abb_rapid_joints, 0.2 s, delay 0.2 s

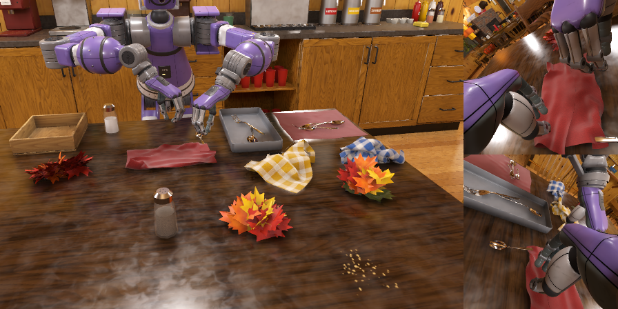R joints 120 33 -86 101 84 -55 2, 531 16 849, 0 0 -100, 41 91 0, 20, tips 15 29 125, 21 64 125, 4 65 125, -12 65 122. L joints 117 42 -84 80 103 -51 -28, 632 113 839, 4 -8 -100, -51 86 -9, 12, tips 15 -33 125, 21 -60 126, 4 -60 125, -13 -61 121. Torso joints 293. Base. Camera 1669 21 1258, -89 15 -44, 17 99 0
T_ROB_R: MoveAbsJ [119.8,33.4,-86.1,101.1,84.4,-54.8,2.4], vmax, fine, tool0;
T_ROB_R: g_MoveTo 20.0;
T_ROB_R: Set_thumb [14.8,29.3,124.7];
T_ROB_R: Set_index [20.7,64.1,125.4];
T_ROB_R: Set_middle [4.0,64.5,125.4];
T_ROB_R: Set_ring [-12.4,64.8,121.7];
T_ROB_L: MoveAbsJ [117.4,41.9,-84.5,79.9,103.2,-50.9,-28.4], vmax, fine, tool0;
T_ROB_L: g_MoveTo 12.3;
T_ROB_L: Set_thumb [14.9,-33.0,124.6];
T_ROB_L: Set_index [20.8,-60.4,125.5];
T_ROB_L: Set_middle [4.3,-60.3,125.0];
T_ROB_L: Set_ring [-12.9,-61.4,121.1];
Set_torso [292.5];
Set_base [0.0,0.0,0.0];

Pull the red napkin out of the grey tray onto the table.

T_ROB_R: MoveAbsJ [116.8,26.8,-85.0,94.4,91.0,-55.7,-13.1], vmax, fine, tool0;
T_ROB_R: g_MoveTo 20.3;
T_ROB_R: Set_thumb [14.9,29.0,124.8];
T_ROB_R: Set_index [20.6,64.2,125.4];
T_ROB_R: Set_ring [-12.5,64.7,121.8];
T_ROB_L: MoveAbsJ [113.0,39.6,-80.6,74.2,110.1,-55.6,-45.2], vmax, fine, tool0;
T_ROB_L: g_MoveTo 12.2;
T_ROB_L: Set_thumb [14.8,-33.1,124.2];
T_ROB_L: Set_index [20.7,-60.5,125.5];
T_ROB_L: Set_middle [4.3,-60.2,125.1];
T_ROB_L: Set_ring [-12.9,-61.3,121.1];
